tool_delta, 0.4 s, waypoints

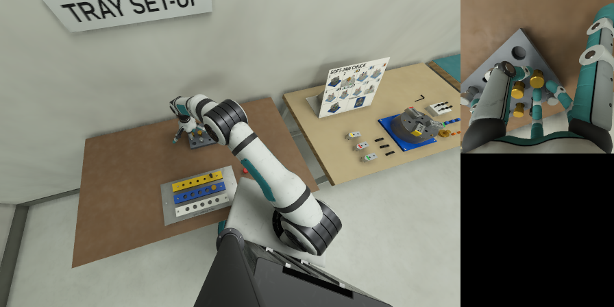R -239 823 503, 0 100 0, -27 1 96, 35, tips 0 -25 147, 109 -35 133, 15 20 147, -15 21 146, -113 -37 129. Base. Head 18 66. Camera 875, 0 91 41, 100 0 0

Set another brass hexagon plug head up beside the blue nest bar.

R500500505500500500486t500507500i504499496m496494500r504494500l500500500 B500500500
